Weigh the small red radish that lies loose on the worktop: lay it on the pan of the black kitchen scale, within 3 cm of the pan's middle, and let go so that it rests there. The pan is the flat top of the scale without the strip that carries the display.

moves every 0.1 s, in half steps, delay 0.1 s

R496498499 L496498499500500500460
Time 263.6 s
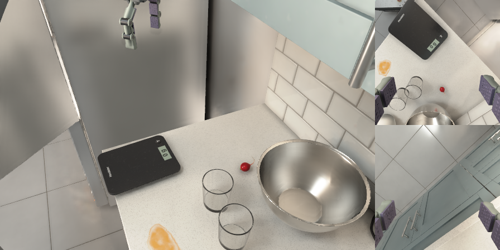C542 R459654235500600500538500592106e388625265 L469584418500600500538500593106e392541442

L496506501499500496460
L497520503494500490460
L503540503490500481460
L512558501488500474460
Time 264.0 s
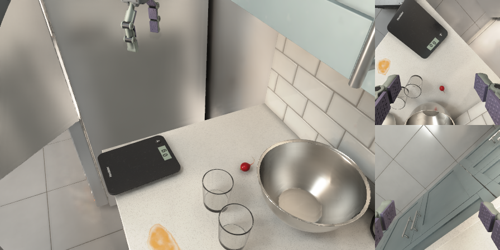C542 R459654235500600500538500592106e388625265 L469585418503600498538501593090e391544444

L531574491489498470500
L552588480491498471500
L570598475494498476500
L578606477495498478500
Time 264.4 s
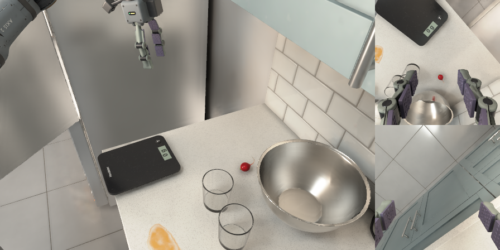C542 R459654236500600500538500592106e388625265 L475598417519598492537501593056e395567456

L575612482496496483500
L571616481496496483500e544624489
L565620479496496483500
L562622477494498482500
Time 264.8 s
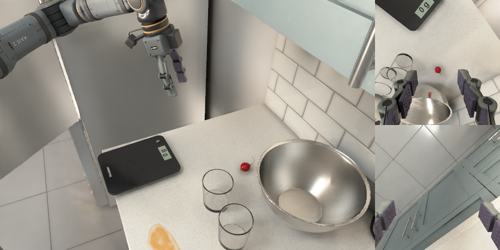C542 R459654235500600500538500592106e388625264 L488616413528595489536500593056e403586456

L562618475493498480500
L569614474491498479500
L579602475491498479500
L587592473492496483500
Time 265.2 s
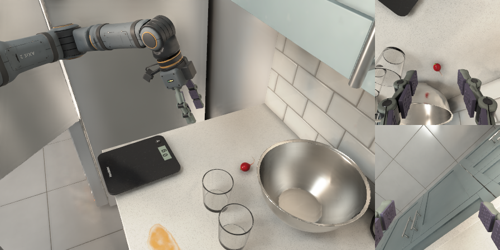C542 R459654235500600500538500592106e388625265 L500635409539591485535500594056e406603453

L597582467494496490500
L601578460497496495500
L603580454502496500500
L599584451505494505500
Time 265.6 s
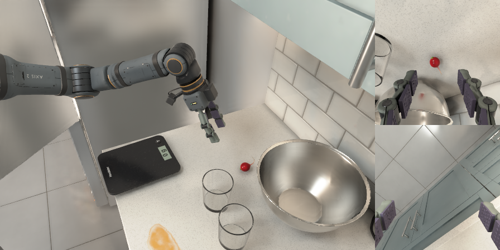C542 R459654235500600500538500592106e388625265 L516649404544588482533503594056e415626435

L579576456509494506500
L554560464509496506500
L528538478
L510518492
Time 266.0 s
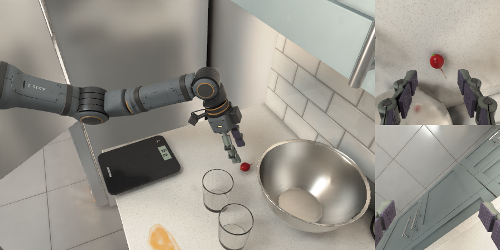C542 R459654235500600500538500592106e388625265 L530661397540590486530501595056e427630413

hold
hold
hold
hold
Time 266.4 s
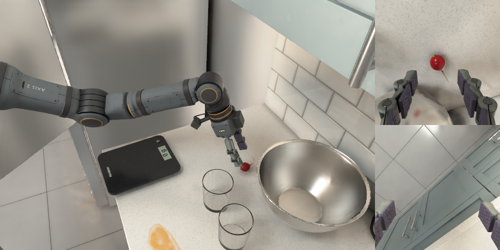C542 R459654235500600500538500592106e388625265 L531663396541591487530500595056e428630410

hold
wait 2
L493494502
hold
hold
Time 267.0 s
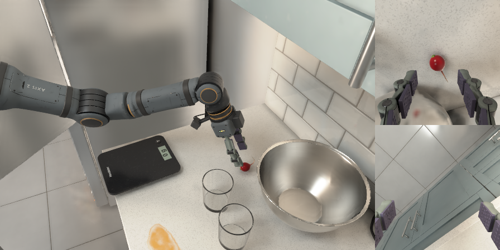C542 R459654235500600500538500592106e388625265 L531663396541591487530500595056e428630410

hold
hold
L508520494
L519542490
L524556487
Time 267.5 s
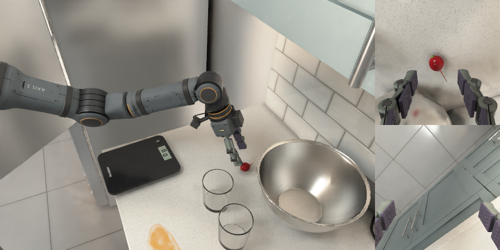C542 R459654235500600500538500592106e388625265 L531663397541591487530500595056e428630410

L522552487
L515538491500502500500
L508524494
hold
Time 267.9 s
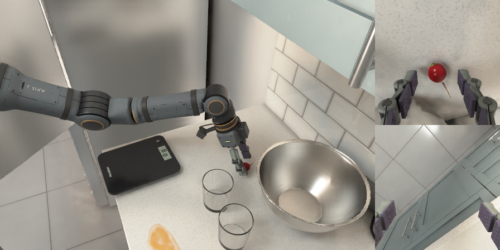C542 R459654235500600500538500592106e388625265 L535672395540591487530500595056e431628405

hold
hold
L496498499500500500466
hold
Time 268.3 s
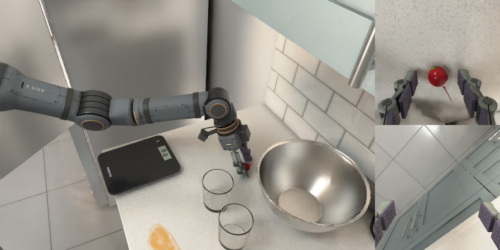C542 R459654235500600500538500592106e388625265 L536674395540591487531500595056e431628404

hold
hold
hold
hold
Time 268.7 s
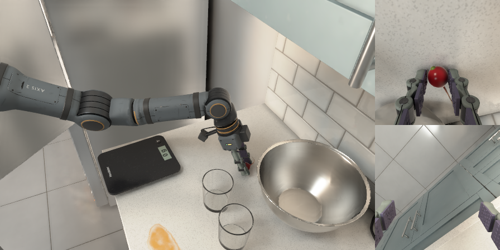C542 R459654235500600500538500592106e388625265 L536674395540591487531501595026e431628404

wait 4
L496496499
hold
hold
L489480501497492497500
L482462506493482496500
L465440514487470495500
L448430520484464496500
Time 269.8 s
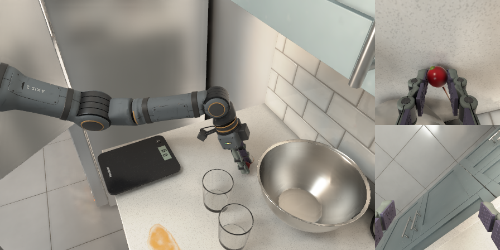C542 R459654235500600500538500592106e388625265 L535672395541590487527501596026e430629406

L427434527484458500500
L413448527485456502500
L399464526488454507500
L387476521491454510500
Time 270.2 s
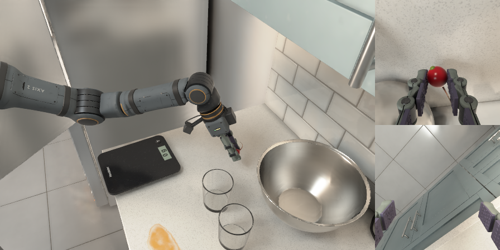C542 R459654235500600500538500592106e388625265 L525662399545588489505509599026e422634418

L379484514495452513500
L374488509498452514500
L367490503502452515500
L362492498504454516500
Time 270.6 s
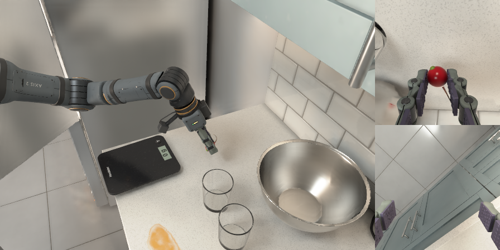C542 R459654235500600500538500592106e388625264 L507658402543590498479513597026e411634433

L359496493505454514500
L356498488507454514500
L353500485507454512500
L353504485508456510500
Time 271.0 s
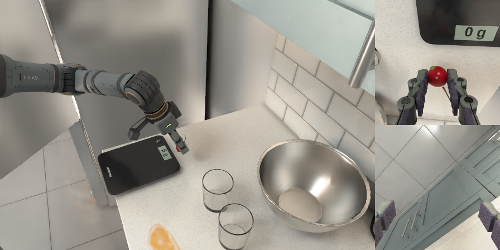C542 R459654235500600500538500592106e388625264 L485658400536593510454508588026e404627444

L353512487508456508500
L358518489506460508500
L384518493504466507500
L416514497503476505500
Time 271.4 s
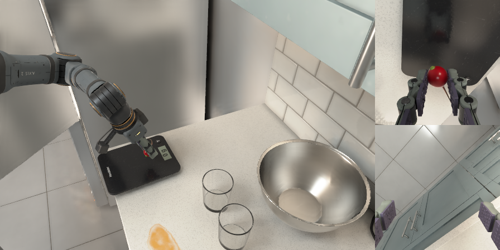C542 R459654235500600500538500592106e388625265 L462660398528594522434502575026e399623450

L451508500501486504500
hold
hold
hold
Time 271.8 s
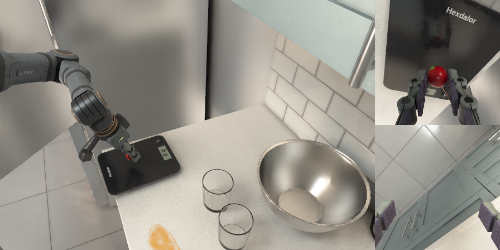C542 R459654235500600500538500592106e388625265 L452662397523594526426500568026e397622451

hold
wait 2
L497498503
hold
hold
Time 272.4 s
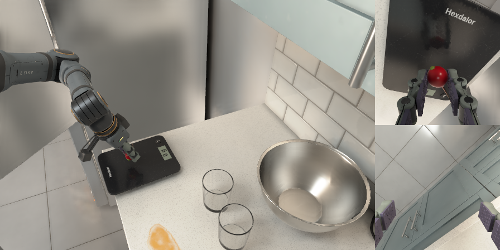C542 R459654235500600500538500592106e388625265 L452662397523594526426500567026e397621451

hold
hold
L496512501
L496528501
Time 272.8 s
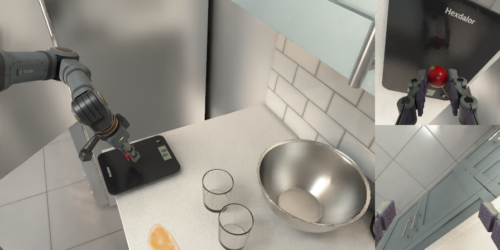C542 R459654235500600500538500592106e388625265 L452662397523594526426500567026e397620452

L496536501
L496532501
L496522501
L496514501
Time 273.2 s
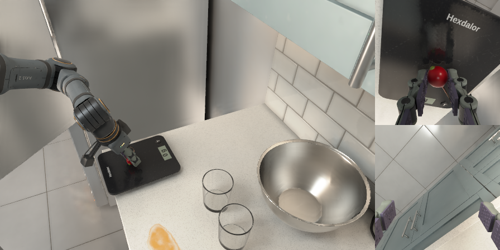C542 R459654235500600500538500592106e388625265 L452668397523594525426500567026e394628449

hold
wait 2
L498498501
hold
hold
